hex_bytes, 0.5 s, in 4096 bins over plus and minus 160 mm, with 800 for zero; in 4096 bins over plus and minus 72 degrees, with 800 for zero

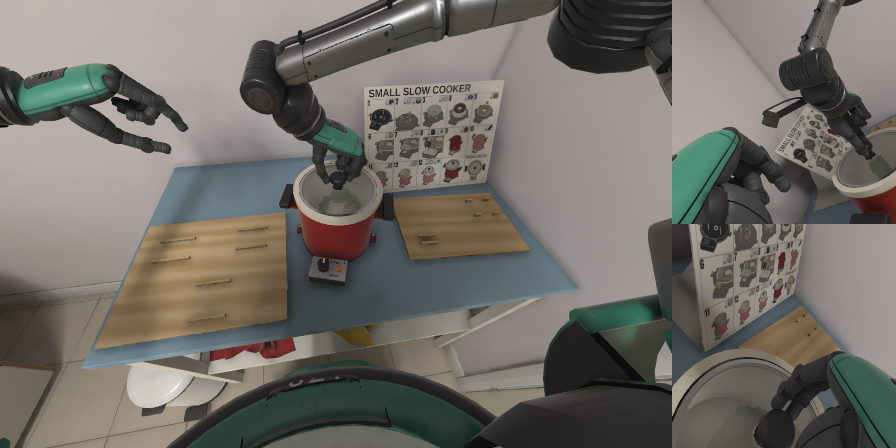R 6 301 365, 0 100 0, 93 0 38, 32, tips 16 23 124, 24 70 125, 6 70 125, -10 43 56, -22 42 51. L -255 188 321, 51 81 29, -71 59 -38, 17, tips 15 -25 124, 15 -69 125, 7 -44 74, -10 -40 66, -22 -39 59. Base. Head -9 48. Camera 514, 1 79 62, 100 -1 0

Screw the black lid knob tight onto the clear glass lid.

7F881B8078097F51AA8FD7F67BE7FE8028458007FF8508018027EC83C7FA7F0836800800800800800800D40800800800800800800800800800800800800800800800800800800800800
